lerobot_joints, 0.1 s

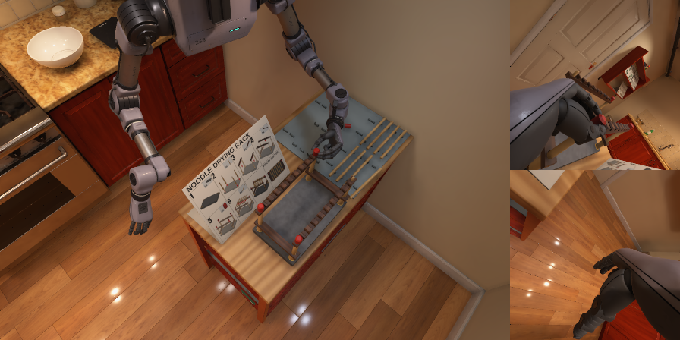R joints -17 23 97 -5 -69 0, 299 -495 46, -40 -46 -79, 91 -8 -41, 96, tips 15 -12 123, 26 105 124, 5 106 125, -16 106 122, -40 102 103. L joints -7 25 101 107 -43 7, 470 185 228, 11 -99 -6, -99 -11 2, 17, tips 16 -30 125, 22 -62 126, 5 -61 126, -12 -43 55, -28 -40 51. Torso joints 692. Base. Camera 933 -335 1204, -44 25 -86, 48 88 0
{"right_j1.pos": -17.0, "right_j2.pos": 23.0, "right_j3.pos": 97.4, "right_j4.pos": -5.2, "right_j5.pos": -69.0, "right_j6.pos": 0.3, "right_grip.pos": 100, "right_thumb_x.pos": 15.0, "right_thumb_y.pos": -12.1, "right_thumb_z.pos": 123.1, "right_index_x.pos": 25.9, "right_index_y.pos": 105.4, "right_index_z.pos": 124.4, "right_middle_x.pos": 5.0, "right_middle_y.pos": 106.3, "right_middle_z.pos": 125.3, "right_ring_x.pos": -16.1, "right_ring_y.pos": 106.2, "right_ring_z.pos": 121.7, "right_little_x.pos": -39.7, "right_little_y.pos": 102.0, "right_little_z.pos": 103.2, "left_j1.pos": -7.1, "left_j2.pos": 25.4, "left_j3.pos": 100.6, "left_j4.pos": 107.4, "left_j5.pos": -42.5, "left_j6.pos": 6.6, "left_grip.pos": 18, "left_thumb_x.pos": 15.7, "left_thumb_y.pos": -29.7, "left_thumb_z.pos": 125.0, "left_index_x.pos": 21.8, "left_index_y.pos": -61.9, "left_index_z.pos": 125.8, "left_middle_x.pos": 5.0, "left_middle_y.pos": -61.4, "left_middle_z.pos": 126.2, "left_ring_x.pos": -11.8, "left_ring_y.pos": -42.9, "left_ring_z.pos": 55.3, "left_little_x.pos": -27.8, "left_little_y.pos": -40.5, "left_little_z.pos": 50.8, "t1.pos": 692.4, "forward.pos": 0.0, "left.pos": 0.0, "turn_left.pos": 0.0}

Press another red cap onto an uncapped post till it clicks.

{"right_j1.pos": -17.0, "right_j2.pos": 23.0, "right_j3.pos": 97.4, "right_j4.pos": -5.2, "right_j5.pos": -68.9, "right_j6.pos": 0.3, "right_grip.pos": 100, "right_thumb_x.pos": 15.0, "right_thumb_y.pos": -12.0, "right_thumb_z.pos": 123.1, "right_index_x.pos": 25.9, "right_index_y.pos": 105.4, "right_index_z.pos": 124.4, "right_middle_x.pos": 5.0, "right_middle_y.pos": 106.3, "right_middle_z.pos": 125.3, "right_ring_x.pos": -16.1, "right_ring_y.pos": 106.2, "right_ring_z.pos": 121.8, "right_little_x.pos": -39.7, "right_little_y.pos": 102.0, "right_little_z.pos": 103.2, "left_j1.pos": -7.1, "left_j2.pos": 25.4, "left_j3.pos": 100.5, "left_j4.pos": 107.5, "left_j5.pos": -42.6, "left_j6.pos": 6.6, "left_grip.pos": 19, "left_thumb_x.pos": 15.5, "left_thumb_y.pos": -28.8, "left_thumb_z.pos": 124.0, "left_index_x.pos": 21.8, "left_index_y.pos": -63.6, "left_index_z.pos": 125.7, "left_middle_x.pos": 5.0, "left_middle_y.pos": -63.2, "left_middle_z.pos": 125.9, "left_ring_x.pos": -11.6, "left_ring_y.pos": -42.2, "left_ring_z.pos": 55.8, "left_little_x.pos": -27.6, "left_little_y.pos": -40.6, "left_little_z.pos": 50.9, "t1.pos": 692.4, "forward.pos": -0.1, "left.pos": -0.1, "turn_left.pos": 0.0}
